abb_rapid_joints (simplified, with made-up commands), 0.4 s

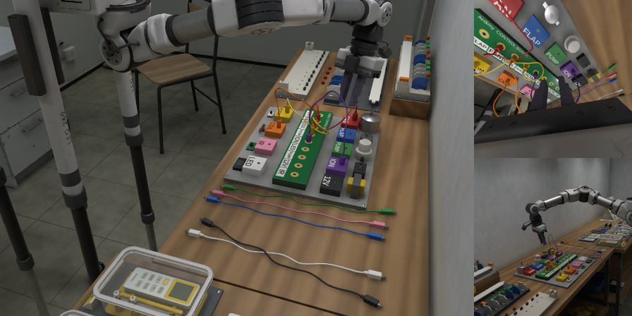R joints 13 112 -109 78 -64 93 -2, 761 183 165, -14 -24 -96, 86 -51 0, 22. Torso joints 641. Base. Camera 799 -908 677, -25 80 -55, 95 30 0
MoveAbsJ [13.5,112.1,-109.1,78.0,-64.4,93.4,-1.5], v10, fine, tool0;
g_MoveTo 21.9;
Set_torso [641.3];
Set_base [0.0,0.0,0.0];

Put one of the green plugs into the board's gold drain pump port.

MoveAbsJ [29.2,109.6,-102.5,82.9,-68.8,79.9,5.4], v300, fine, tool0;
